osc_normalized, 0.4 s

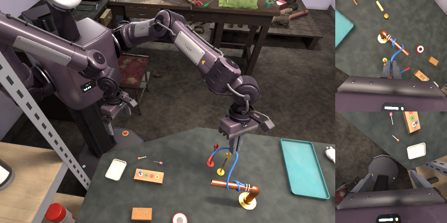R 303 -29 946, 3 -5 -100, 26 -96 6, 110. L 719 118 1023, 22 -21 -95, -38 -92 11, 6. Camera 797 -286 1621, -44 48 -76, 74 67 0

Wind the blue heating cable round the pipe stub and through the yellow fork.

[0.000, 0.000, 0.000, 0.000, 0.000, 0.000, -1.00, -0.099, 0.101, -0.109, 0.288, -0.015, -0.357, 0.88]
